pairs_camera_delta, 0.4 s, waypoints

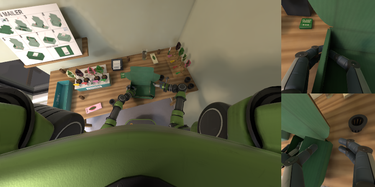R 161 -95 900, -45 -31 84, 89 -10 45, 55, tips 0 -37 145, 12 35 146, -12 35 146. L -93 -72 977, -1 -57 82, 100 -1 0, 4, tips 0 7 142, 12 -14 147, -12 -14 147. Base. Head 0 69. Camera 910, 0 -36 -93

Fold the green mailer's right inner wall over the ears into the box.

R: position x=-38 y=+9 z=+28 rotation rx=-0.1 ry=+5.1 rz=+1.9 grip=-1 thumb thumb_x=+0 thumb_y=+1 thumb_z=+0 index index_x=+0 index_y=+0 index_z=+0 middle middle_x=+0 middle_y=+0 middle_z=+0 | L: position x=+1 y=+3 z=+6 rotation rx=+0.6 ry=+1.0 rz=+0.6 grip=-4 thumb thumb_x=+0 thumb_y=-6 thumb_z=-2 index index_x=+0 index_y=+12 index_z=-5 middle middle_x=+0 middle_y=+13 middle_z=-5 | base forward=+0 left=+0 turn_left=+0.0
